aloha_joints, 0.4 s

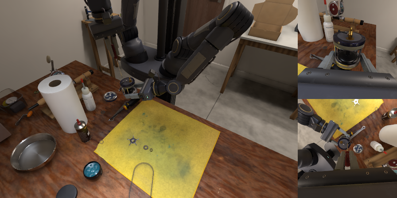R joints -66 50 -60 59 31 97 137, 450 70 283, -5 14 -99, 87 -48 -12, 11. L joints 42 34 27 125 65 41 27, 412 99 73, 30 -89 -34, -95 -32 0, 69. Torso joints 529. Base. Camera 863 514 594, -60 -41 -69, -56 83 0
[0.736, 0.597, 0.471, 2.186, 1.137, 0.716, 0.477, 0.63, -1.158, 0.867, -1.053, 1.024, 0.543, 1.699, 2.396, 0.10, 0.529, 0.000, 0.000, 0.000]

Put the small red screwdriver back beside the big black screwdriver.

[0.737, 0.596, 0.472, 2.186, 1.138, 0.718, 0.476, 0.54, -1.131, 0.844, -1.011, 0.965, 0.502, 1.739, 2.227, 0.00, 0.530, 0.000, 0.000, 0.000]
